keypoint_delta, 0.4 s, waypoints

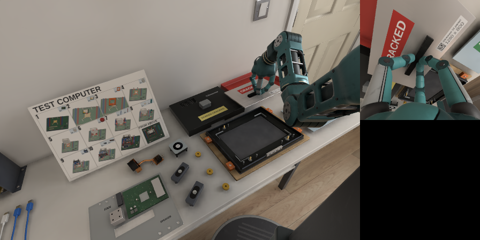R 304 481 671, 0 100 -1, 44 -1 -90, 5, tips 0 -21 151, 5 3 151, -5 3 151. Base. Camera 559, -9 67 74, 99 13 0

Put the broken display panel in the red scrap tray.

R529505590484499536514500473t500533479i464478460m536478460 B500500500
